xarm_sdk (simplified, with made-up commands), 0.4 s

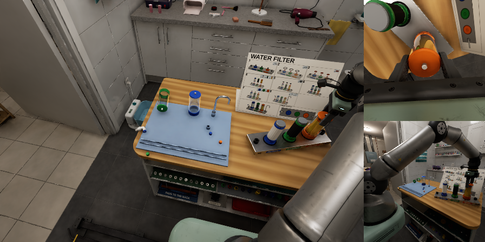R 613 -303 152, 0 0 -100, 96 -28 0, 56. Base. Camera 8 167 714, 63 14 -77, 22 -98 0
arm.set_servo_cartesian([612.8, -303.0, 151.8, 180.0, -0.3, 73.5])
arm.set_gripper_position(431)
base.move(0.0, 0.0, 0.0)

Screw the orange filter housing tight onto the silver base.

arm.set_servo_cartesian([613.3, -304.0, 152.7, 180.2, 0.1, 22.5])
arm.set_gripper_position(369)
base.move(0.0, -0.2, 0.0)
